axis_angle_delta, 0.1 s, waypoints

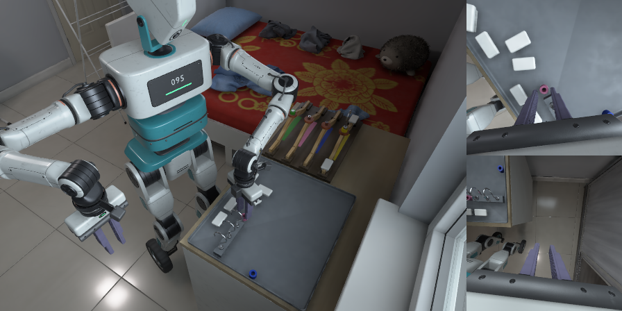R 399 -403 1029, 0 0 -100, 17 -99 0, 26. L 448 14 829, 0 0 -100, 100 -8 0, 33. Base. Camera 934 -447 1772, -54 46 -70, 66 75 -2

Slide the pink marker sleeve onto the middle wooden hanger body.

right position: 0.0 0.0 0.0; rotation: -0.19 -0.26 0.95 0.5
left position: 0.0 0.1 -0.8; rotation: -0.01 0.07 -1.00 0.7
base: 0.0 0.0 0.0
